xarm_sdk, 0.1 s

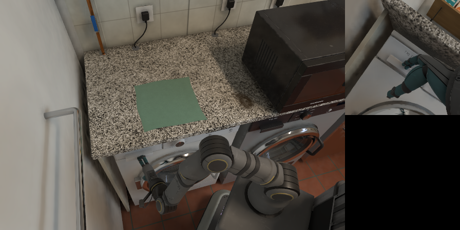R 547 118 740, 61 -24 -75, 55 -55 62, 76, tips 13 -4 105, 18 86 105, 3 84 106. Camera 226 422 1688, 29 -52 -80, -87 -49 0
arm.set_servo_cartesian([546.9, 118.0, 740.3, 140.4, -11.5, 54.6])
arm.set_gripper_position(804)
arm.move_thumb(12.8, -3.7, 104.8)
arm.move_index(17.7, 85.9, 105.0)
arm.move_middle(3.2, 84.4, 106.0)

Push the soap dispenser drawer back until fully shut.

arm.set_servo_cartesian([511.3, 152.9, 761.8, 141.0, -11.7, 54.7])
arm.set_gripper_position(850)
arm.move_thumb(12.8, -10.3, 103.6)
arm.move_index(17.7, 96.9, 101.0)
arm.move_middle(3.2, 118.4, 93.0)
